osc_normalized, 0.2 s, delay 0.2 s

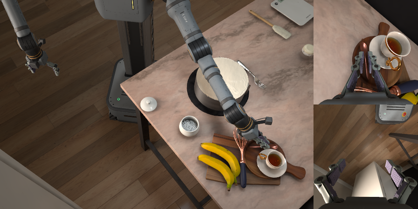R 402 -336 53, 0 0 -100, 0 100 0, 106. L 628 691 56, 18 71 -68, 97 -3 22, 11. Camera 1133 314 1245, -47 -7 -88, -14 99 -1

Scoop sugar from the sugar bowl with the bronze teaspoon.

[0.000, 0.000, 0.000, 0.000, 0.000, 0.000, -1.00, 0.000, -0.002, -0.010, 0.000, 0.000, 0.000, 0.79]
